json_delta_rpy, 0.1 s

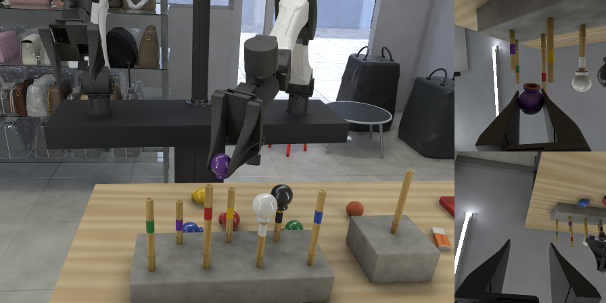R 379 -300 1030, 80 0 -60, 1 100 0, 58. L 638 -41 966, 78 -55 -30, 56 83 -6, 33. Camera 1199 -141 1252, -89 18 -41, 17 98 5

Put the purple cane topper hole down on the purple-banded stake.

{"left": {"position": {"x": 4.6, "y": -11.7, "z": 3.3}, "rotation": {"roll": -2.2, "pitch": -1.3, "yaw": 1.4}, "grip": 0.30}}
